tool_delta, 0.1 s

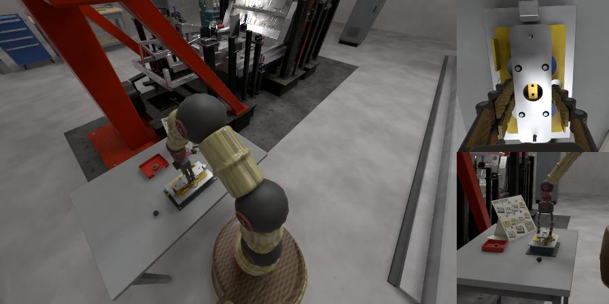R -240 808 479, 0 100 0, -71 0 70, 58. Base. Camera 924, 0 77 63, 100 0 0

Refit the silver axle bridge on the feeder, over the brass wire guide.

R500500502500500500515 B500500500
